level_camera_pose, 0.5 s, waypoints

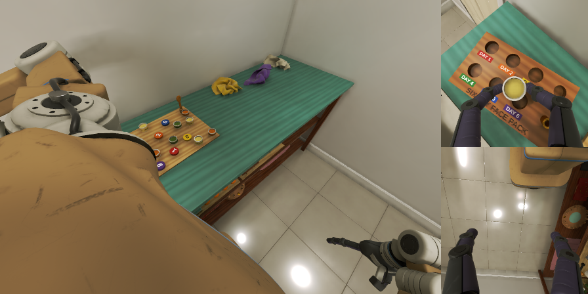R 426 621 35, 0 100 0, -67 0 74, 126, tips 0 -74 146, 0 74 147. L -679 493 270, -46 89 2, 4 0 100, 35, tips 0 26 146, 0 -26 146. Base. Head 48 51. Camera 598, 0 78 63, 100 0 0
R607655259500600500433500574126t500500500i500500500 L330623317454589502504500600035t500500500i500500500 B500500500 E500500

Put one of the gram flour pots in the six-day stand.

L304626305454589499499500600021t500491498i500514497
